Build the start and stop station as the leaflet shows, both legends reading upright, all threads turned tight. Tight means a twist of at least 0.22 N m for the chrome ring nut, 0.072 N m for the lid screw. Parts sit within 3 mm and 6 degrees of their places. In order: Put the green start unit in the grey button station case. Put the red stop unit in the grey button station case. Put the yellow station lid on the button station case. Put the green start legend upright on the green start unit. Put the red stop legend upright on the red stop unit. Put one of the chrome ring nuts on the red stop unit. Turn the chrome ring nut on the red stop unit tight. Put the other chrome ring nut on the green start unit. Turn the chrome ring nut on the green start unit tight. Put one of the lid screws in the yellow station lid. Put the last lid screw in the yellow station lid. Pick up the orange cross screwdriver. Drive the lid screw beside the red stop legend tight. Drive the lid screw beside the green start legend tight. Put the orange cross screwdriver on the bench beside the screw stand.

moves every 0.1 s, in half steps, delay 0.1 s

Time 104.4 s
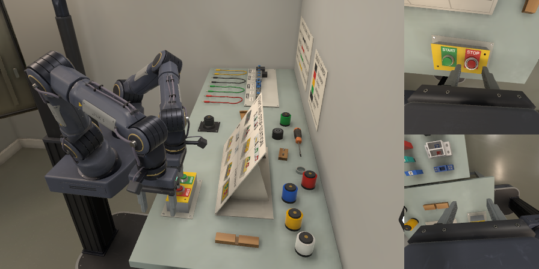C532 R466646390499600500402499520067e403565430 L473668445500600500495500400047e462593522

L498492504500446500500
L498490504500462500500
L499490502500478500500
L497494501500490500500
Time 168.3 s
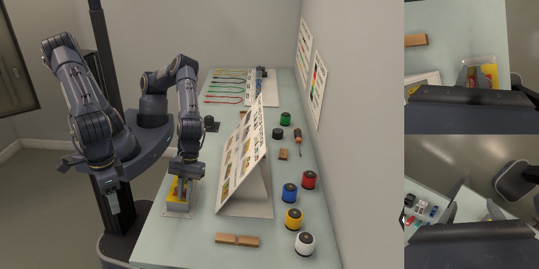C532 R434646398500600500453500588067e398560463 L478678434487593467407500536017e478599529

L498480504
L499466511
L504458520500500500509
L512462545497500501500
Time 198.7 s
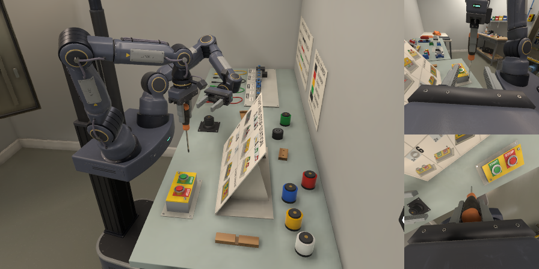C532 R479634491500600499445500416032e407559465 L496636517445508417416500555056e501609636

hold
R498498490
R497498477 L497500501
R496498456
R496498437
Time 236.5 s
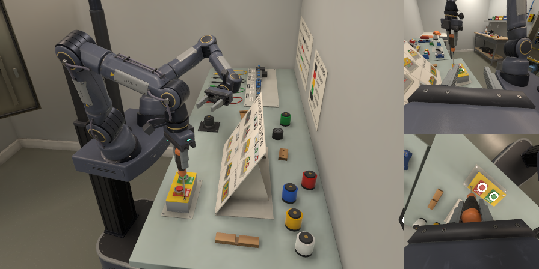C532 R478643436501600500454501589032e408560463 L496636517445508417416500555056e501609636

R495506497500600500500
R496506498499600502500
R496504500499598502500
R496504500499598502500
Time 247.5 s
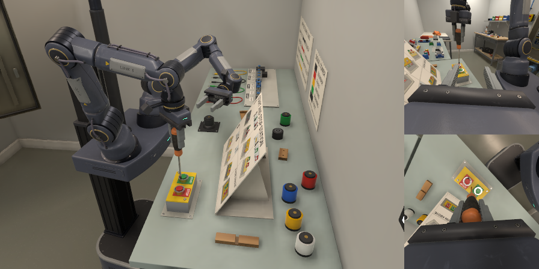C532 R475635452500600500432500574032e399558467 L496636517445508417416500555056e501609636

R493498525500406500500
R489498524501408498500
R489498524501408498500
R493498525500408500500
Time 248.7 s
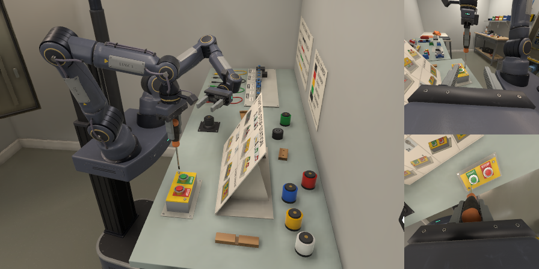C532 R471636467501600500456500410032e395558468 L496636517445508417416500555056e501609636

R493520515500476500500
R496516505
R499510502
hold
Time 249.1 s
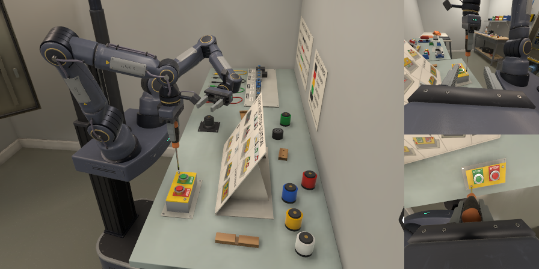C532 R470640470500600500475500403032e395558468 L496636517445508417416500555056e501609636

hold
hold
R496500498
R496506498
R496508498
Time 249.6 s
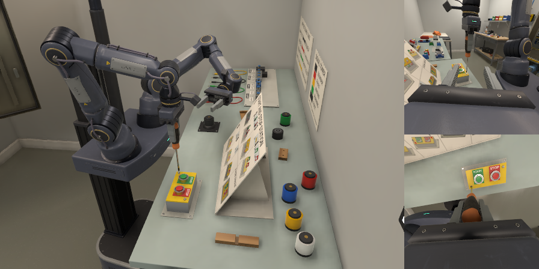C532 R470641470500600500475500403032e396558468 L496636517445508417416500555056e501609636

R498506499
R498504499500522500500
R498506499500560500500
R497506501498588499500
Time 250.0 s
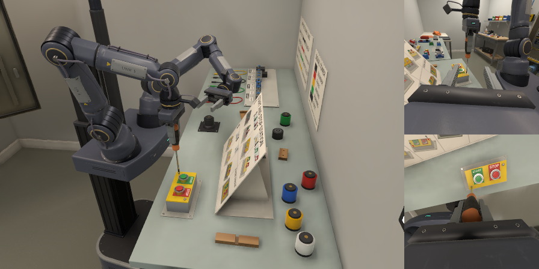C532 R470642470500600501465501406032e396558468 L496636517445508417416500555056e501609636

R496504500498600499500
R496504500498600499500
R500504500497602501500
R497504501497602501500
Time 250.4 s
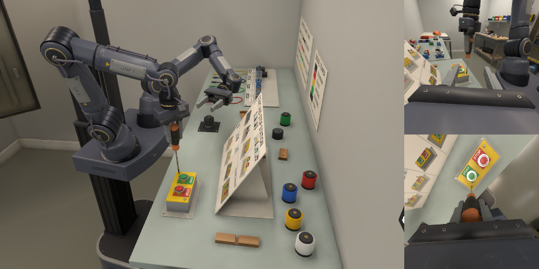C532 R470642471501600501413501451032e395558468 L496636517445508417416500555056e501609636

R498504499497600501500
R498504499497600501500
R499504497499602502500
R499506497499602502500
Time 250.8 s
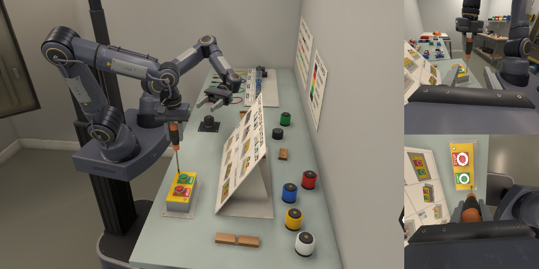C532 R471642471500600500402500521032e396558468 L496636517445508417416500555056e501609636

R498504499497600501500
R496504498497600501500
R497504497499602502500
R497504497499600502500
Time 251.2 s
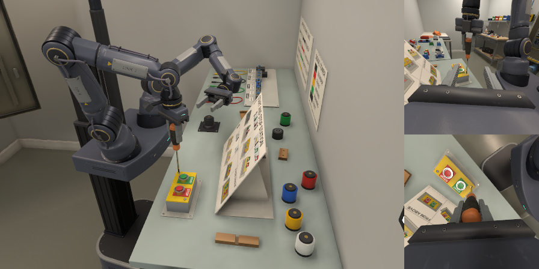C532 R471642471500600500440500580032e397558468 L496636517445508417416500555056e501609636

R496504498499600502500
R496504500497600501500
R496504498499600502500
R496504498499600502500
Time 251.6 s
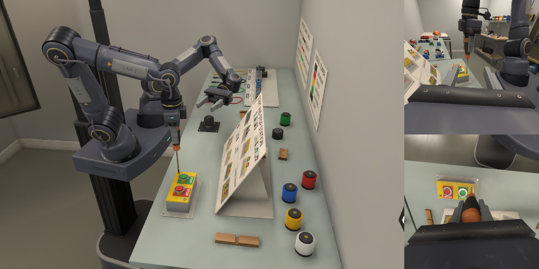C532 R471643471501600500506500600032e397558468 L496636517445508417416500555056e501609636

R496504498499602502500
R496504500499604502500
R497504497501604503500
R497504497501602503500
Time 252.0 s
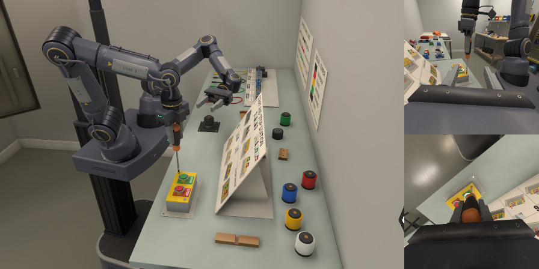C532 R471643470500600500571500570032e397558468 L496636517445508417416500555056e501609636

R494504499500600500500
R493504501498600499500
R494506499500600500500
R498504499501602503500
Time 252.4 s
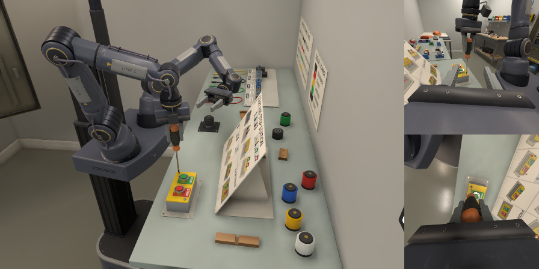C532 R471643470501600500600499507032e396558468 L496636517445508417416500555056e501609636

R498504499501602503500
R496504500500600500500
R495504502498600499500
R496504500500602500500
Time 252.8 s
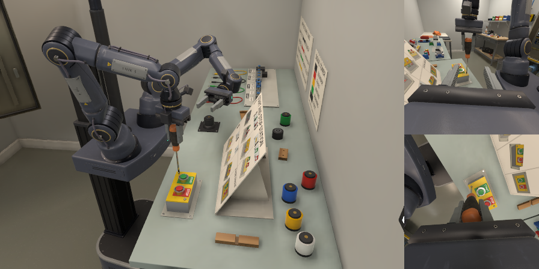C532 R471643470500600501579500439032e397558468 L496636517445508417416500555056e501609636

R497504501500600500500
R497504501500586500500
R497504503498548499500
R497504501
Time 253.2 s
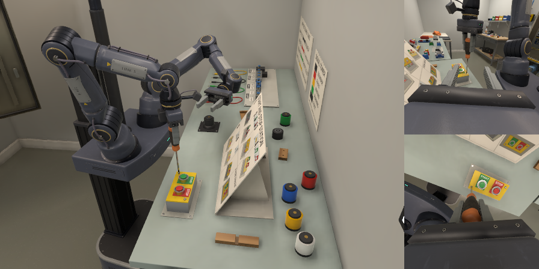C532 R470643470500600501528501404032e396558468 L496636517445508417416500555056e501609636

R498504499500502500500
hold
hold
R498494499
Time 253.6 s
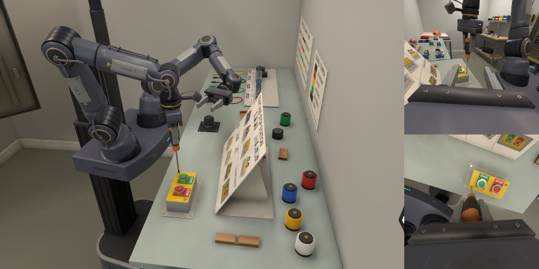C532 R470643470500600501525501403032e396558468 L496636517445508417416500555056e501609636

R497488501498492499500
R499488502498456499500
R500494500500416500500
R501498498502396501500
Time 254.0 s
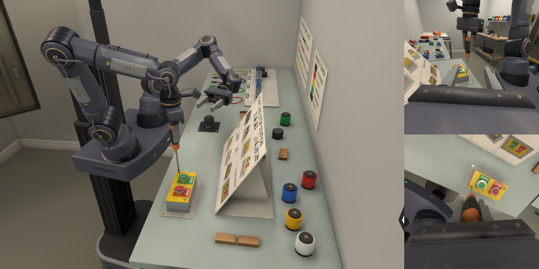C532 R471641470500600500544500410032e396558468 L496636517445508417416500555056e501609636

R499500497503390499500
R497498501501388498500
R499498502500390500500
R499498502500392500500
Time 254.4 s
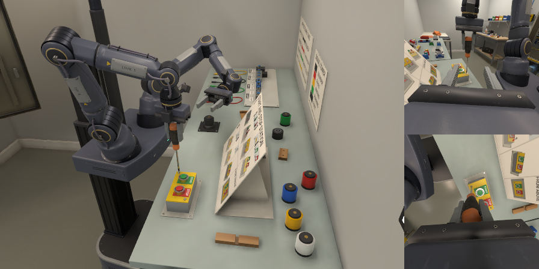C532 R471641470500600500594500467032e396558468 L496636517445508417416500555056e501609636

R499500502500390500500
R498500504500390500500
R498498504500390500500
R498498504500390500500
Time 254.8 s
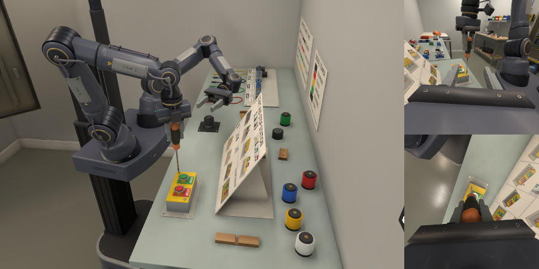C532 R471641470499600500590500544032e397558468 L496636517445508417416500555056e501609636

R499498502500392500500
R497500501500390500500
R497500503500388500500
R497498503500392500500
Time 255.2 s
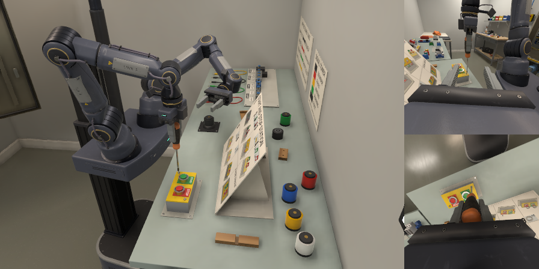C532 R471641471499600500533501594032e397558468 L496636517445508417416500555056e501609636

R497498503500390500500
R498498499502388501500
R496498498502388501500
R494498499501392498500
